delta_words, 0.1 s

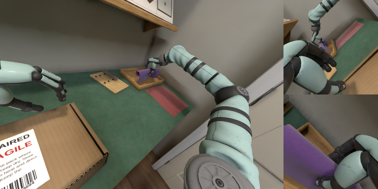R 114 237 568, -9 99 10, -67 -14 73, 19, tips 12 16 105, 17 48 106, 5 48 106. L -146 191 148, 28 92 28, -65 39 -65, 29, tips 12 -19 104, 18 -60 105, 3 -60 105. Base. Head -46 20. Camera 334, 19 59 78, 95 -30 0

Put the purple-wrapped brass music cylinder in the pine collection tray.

R left 4 away 10 close 15t503529491i499481491m500489495 L right 0 tipaway 0 open 1t500499500i500501500m500500500 B500500500 E501500
